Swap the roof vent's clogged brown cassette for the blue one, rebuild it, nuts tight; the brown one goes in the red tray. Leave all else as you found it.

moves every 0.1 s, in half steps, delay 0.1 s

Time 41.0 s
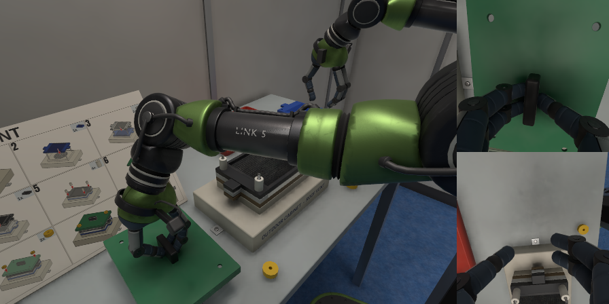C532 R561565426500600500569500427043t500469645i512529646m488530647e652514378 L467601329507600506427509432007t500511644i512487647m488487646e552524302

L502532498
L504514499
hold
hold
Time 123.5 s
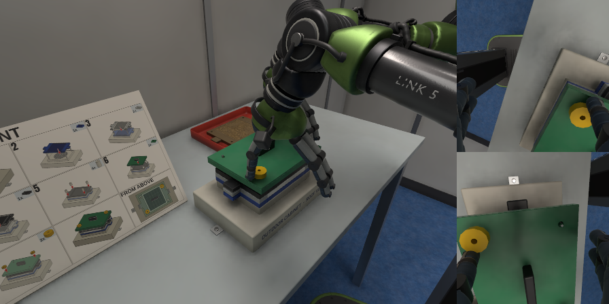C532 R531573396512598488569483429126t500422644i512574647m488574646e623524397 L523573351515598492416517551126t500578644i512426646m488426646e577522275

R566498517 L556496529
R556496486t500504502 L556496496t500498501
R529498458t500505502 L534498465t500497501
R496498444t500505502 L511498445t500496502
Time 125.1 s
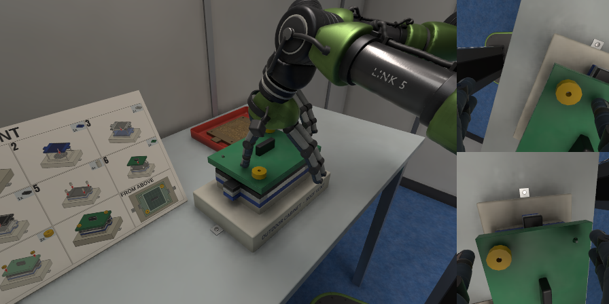C532 R532573403512598487568482429126t500422645i512574647m488574646e622525396 L522573357515598491416517552126t500577645i512426646m488426646e574523280

Lt500498501
L500500498
hold
hold
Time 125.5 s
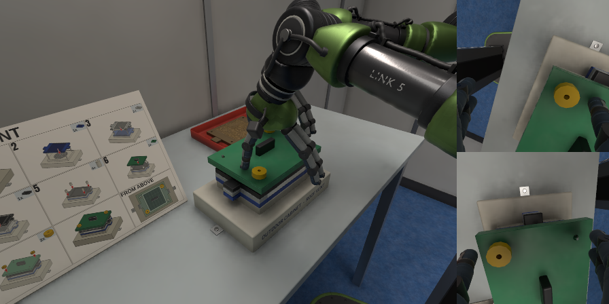C532 R531573402512598488568483429126t500424645i512574647m488574646e622525396 L521573356515598492416517552126t500575646i512426646m488426646e574523279

R505500503 L504500501
hold
hold
L502500500
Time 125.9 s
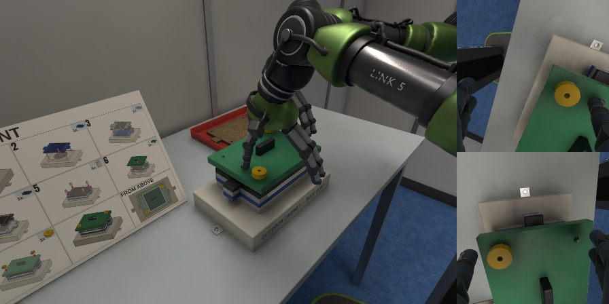C532 R531573403512598488568483429126t500424645i512574647m488574646e622525396 L521573356515599492416517552126t500575646i512426646m488426646e574523279

hold
hold
R527498501 L528498507
R543498501 L543498513498500500500
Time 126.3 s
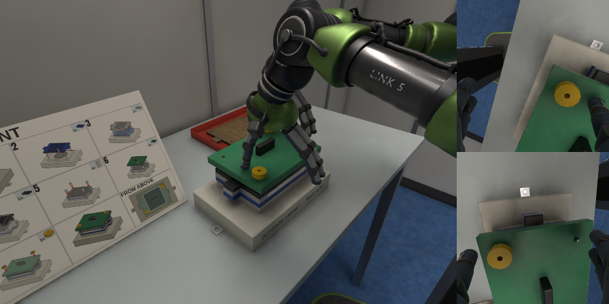C532 R532573403512598488568483429126t500424645i512574647m488574646e623524396 L522573357515598492416517552126t500575646i512426646m488426646e574523279

R514496500 L514498501
R468498491 L471498483
R449498462 L461498450
R462500438 L479498431
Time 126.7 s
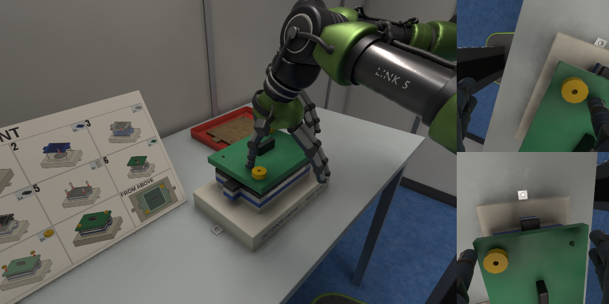C532 R531573401512598488568483429126t500424645i512574647m488574646e622525396 L521573355515598491416518552126t500575646i512426646m488426646e575523279

R505500450 L518500452
R542498484 L544498496
R560498528 L546498543
R550498552 L532498567
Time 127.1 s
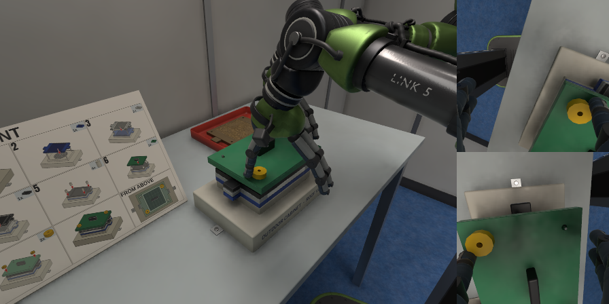C532 R532573396512599488568483429126t500421644i512574647m488574646e622525397 L523573350515598491416517551126t500579644i512426646m488426646e578521274

R511502551t500506503 L502498555t500493503
R468502526t500509504 L474498523t500493503
R447500477t500504502 L465498500t500497501
R461498440t500501500 L472500493t500499500
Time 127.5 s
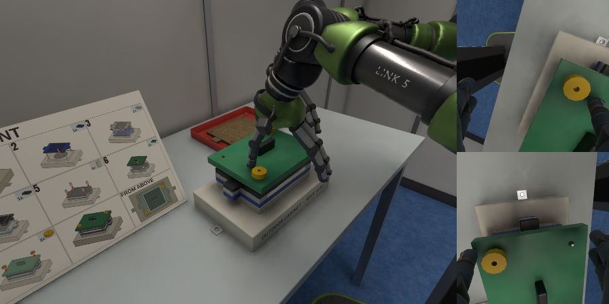C532 R531573402512598487568482429126t500426646i512574647m488574646e622525396 L523573357515598490416518551126t500574646i512426646m488426646e573523280

R503498447t500499500 Lt500501499
R540498483
R556498531 Lt500501500
R549500558
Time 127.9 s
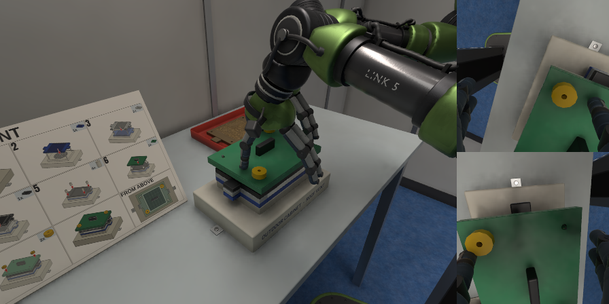C532 R532573396512599488569483429126t500420643i512574647m488574646e624524397 L520573356515598491416518552126t500575645i512426646m488426646e574523280

R518502554t500506502
R479502530t500508503
R463498509t500503501
Rt500499500
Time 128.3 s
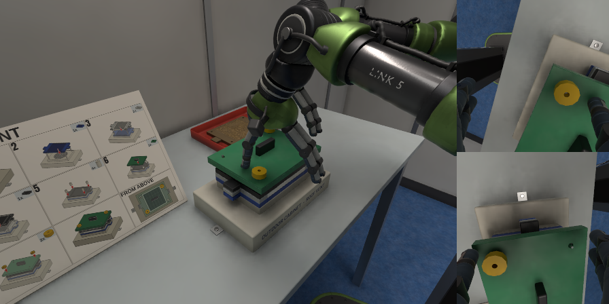C532 R533573403512598487568482429126t500426646i512574647m488574646e623524396 L521573357515598491416518552126t500575646i512426646m488426646e574523280

hold
hold
R502498500
hold
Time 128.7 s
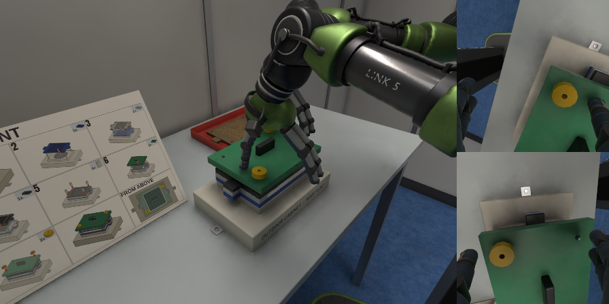C532 R531573403512598488568482429126t500424645i512574647m488574646e622525396 L521573356515598491416518552126t500575646i512426646m488426646e573523280

hold
R497496505500498502500t500505500i500496500m500495500 L493492505500496502500t500496500i500505500m500504500
R490490510500496502500t500512500i500488500m500487500 L483486509500490502500t500488500i500512500m500512500
R486486513501494504500t500511500m500488500 L479482510499476504500i500512500m500512500
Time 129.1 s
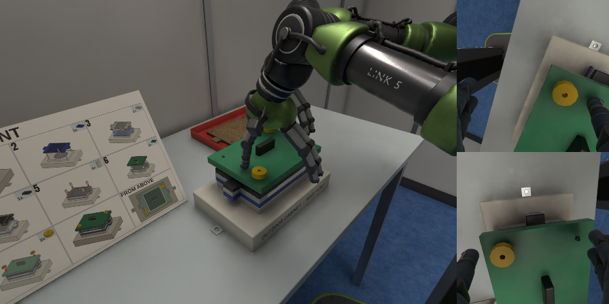C532 R531573403512599488568483429126t500428646i512571647m488571647e622525396 L520572357515598491416517551126t500572646i512429647m488429647e573523280

R484484515501490504500t500511500i500489500m500489500 L481484509499464506500t500489500i500511500m500511500
R486486513503482506500t500511500i500489500m500488500 L487486506497450509500t500489500i500511500m500511500
R486488513503472508500t500511500i500489500m500488500 L491486504498442511500t500489500i500512500m500511500
R488490510506464509500t500510500i500489500m500488500 L490488502498436511500t500490500i500511500m500511500
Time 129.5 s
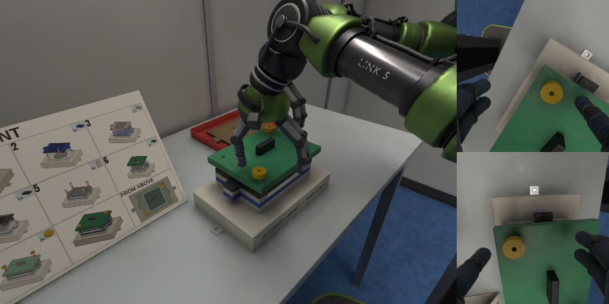C532 R527570406510599490575485435092t500444646i512554647m488553647e620525395 L517570358513599493405514528092t500555646i512447647m488446647e571524284

R488492510506462509500t500510500i500489500m500488500 L490490502500434510500t500490500i500511500m500511500
R487502508506462509500t500511500i500489500m500488500 L490494502500434510500t500489500i500512500m500512500
R487510508506464509500t500511500i500489500m500488500 L490500502500432510500t500489500i500512500m500512500
R487516508505466507500t500511500i500489500m500488500 L490506502499432508500t500489500i500512500m500512500
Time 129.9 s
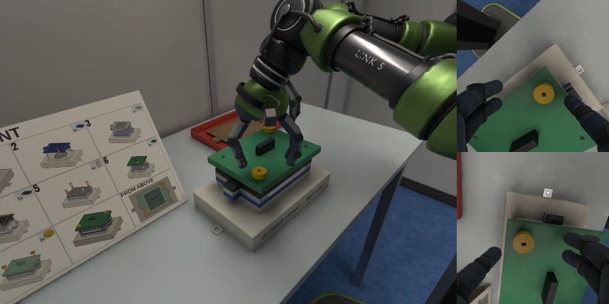C532 R525570408507600495588491453066t500457646i512541647m488539647e622525395 L515569359509600497401509491066t500543646i512460647m488460647e568525287

R489520508505468507500t500511500i500488500m500489500 L490510502501432508500t500489500i500512500m500512500
R493520505503476506500t500511500i500495500m500495500 L490512502501436506500t500490500i500505500m500505500
R496520503t500506500i500494500m500496500 L490514502501438506500t500494500i500505500m500505500
R500518500t500502499i500497499 L492516501501444504500t500498499
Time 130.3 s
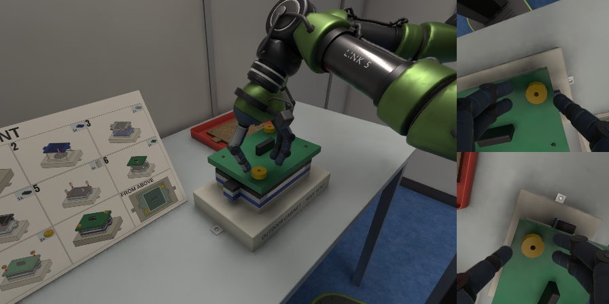C532 R523573409505600498594495465045t500469646i512532647m488530647e622525395 L513570359506600500409506460046t500532646i512469647m488469647e566525290

R502518498500498502500t500505498i500493499m500494499 L494518501503452504500t500495498i500506499m500506499
R502512498t500501500i500498500m500499500 L496522501502468502500t500498500i500501500m500502500
L498524498500482502500
L500518498500492500500m500499500
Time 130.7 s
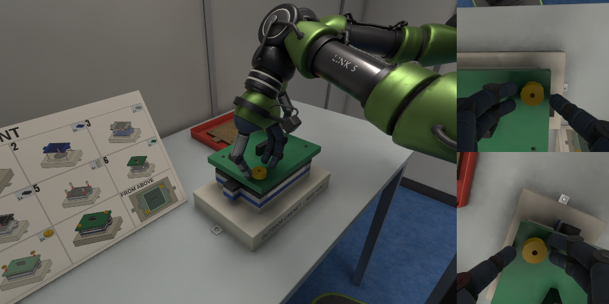C532 R523576409504600498594495467039t500471645i512527647m488527647e623524395 L512574360504600503422505437039t500528645i512473647m488472647e565525294

hold
Rm500501500 L502504500
hold
hold
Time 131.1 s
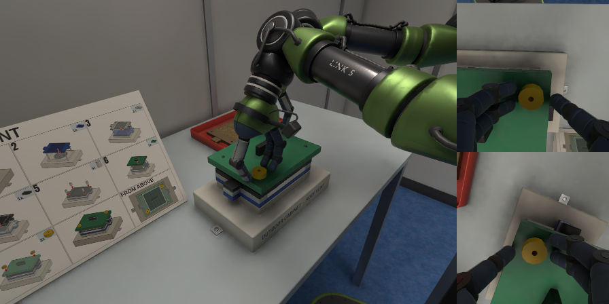C532 R523576409504600498594495467040t500470646i512528647m488528647e623524395 L512576360504600503423505436039t500529646i512472647m488472647e565525294

hold
hold
hold
R500498498 L502498498
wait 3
R502500498502498498500t500505500i500495500m500495500 L501500496t500495500i500505500m500504500
R502502498t500513500i500488500m500488500 L501502496502500502500t500487500i500512500m500512500
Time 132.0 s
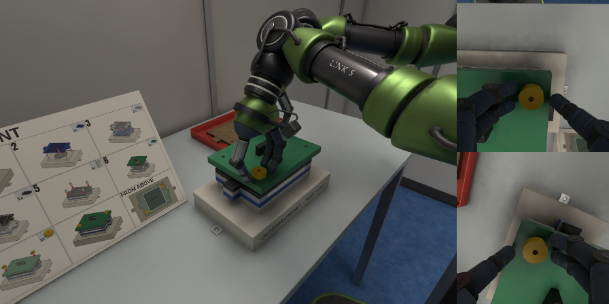C532 R523576409504600498594495467039t500471646i512527647m488527647e623525395 L512576360504600503423505436038t500528646i512473647m488473647e565525294

Rt500513500i500487500m500488500 Li500513500m500512500
Rt500505499i500496499m500496499 Lt500494500i500506500m500507500
Rt500513494i500490496m500490496 L502500498t500494498i500506498m500504499
R500500500500504500500t500524488i500481492m500481492 L502502498500504500500t500482492i500514494m500513495
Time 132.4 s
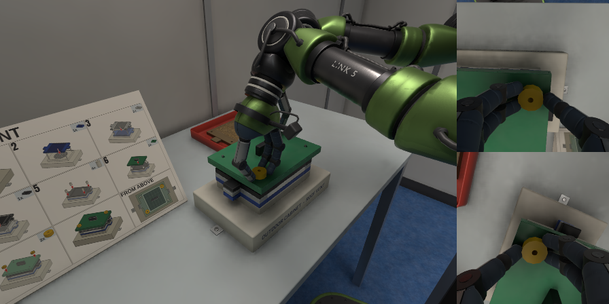C532 R523576409505600498594495467023t500480646i512520647m488520647e622525395 L512576359503600504423505436023t500520647i512480648m488480647e565525293

R500498500500522500500t500529484i500477490m500477490 L502500498500522500500t500473485i500522490m500521491
R502498500500546500500t500528484i500476489m500476489 L502500500500544500500t500475487
R504498499500574500500 L502498500500572500500t500475487i500522491m500521491
R504496499500596500500i500476489m500475489 L502498502500594500500t500472485i500524490m500523490
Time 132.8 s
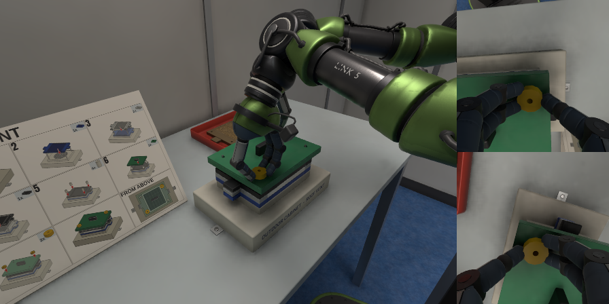C532 R523577409505600497586494449019t500482644i512518646m488519646e621525395 L512576359505600503412505453019t500517645i512481646m488481646e566525291

R504496499500608500500 L502498502500608500500t500471484i500525489m500524489
R504496499502614502500 L502498502500614502500t500470483m500525489
R504496499502616502500 L502498500502616502500
R504496499502616502500 L504498499502616502500
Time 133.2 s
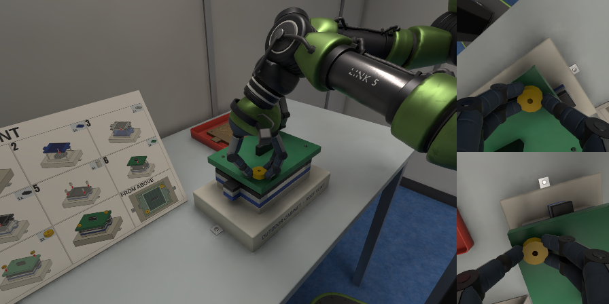C532 R523577409503600494542494409019t500482644i512518646m488519646e616525396 L511576360506600499401506512019t500518644i512481646m488481646e570524284

R504496499502608500500 L504498499502606502500
R504496499502594500500 L504498497500592502500
R502496500502564498500 L501498496502564502500
L501498496
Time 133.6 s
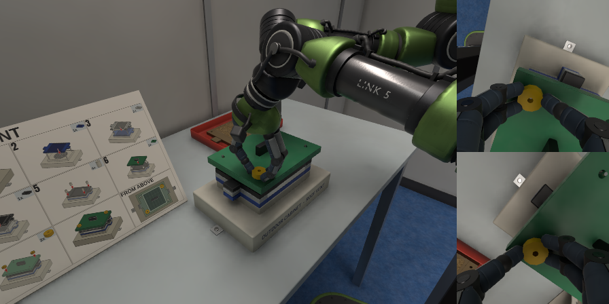C532 R524577409500600494490494401018t500483643i512517645m488520646e609525396 L512576360505600497420506559019t500517644i512481646m488482646e574523281

Rt500527486i500479490
hold
Ri500480491m500473488
R496496499500502502500
hold
